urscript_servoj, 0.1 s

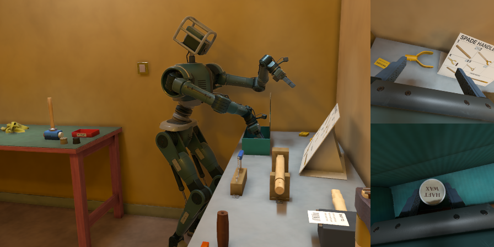R joints 71 6 -104 91 38 -68 -97, 457 81 21, 48 16 -86, 30 -95 -1, 55. L joints 75 30 -52 103 36 -100 -117, 595 167 348, 74 10 -67, 21 -97 9, 110. Torso joints 356. Base. Camera 1123 -1811 533, -53 83 -19, 85 53 -3
servoj([1.2325, 0.1021, -1.8164, 1.5943, 0.6707, -1.1883, -1.6914]) # right
rq_move(129) # right
servoj([1.3045, 0.5286, -0.9050, 1.7949, 0.6299, -1.7482, -2.0494]) # left
rq_move(0) # left
set_torso([0.356])
set_base([0.000, 0.000, 0.0000])

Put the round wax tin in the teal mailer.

rq_move(103) # right
